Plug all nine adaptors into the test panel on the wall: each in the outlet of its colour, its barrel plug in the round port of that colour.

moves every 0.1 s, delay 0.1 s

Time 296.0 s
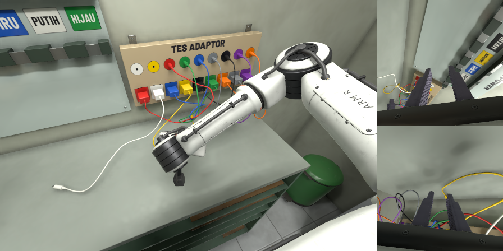C543 R501610354517561577402500521030e552534324 L377562292513512598444419517040e394579160 E478543

R496509518
R498504509
R499501503
hold
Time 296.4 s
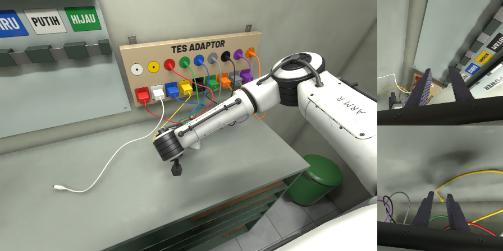C543 R499615362517562577402500521030e553539324 L377563292513512598444419517040e395579160 E478543

hold
R500503505
R501506509
R501511508
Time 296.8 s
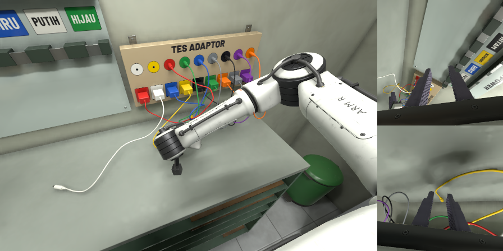C543 R499615363516562577402500521030e553539324 L377563292513512598444419517040e395579160 E478543

R500514505
R500513502
R500508501
R500504500
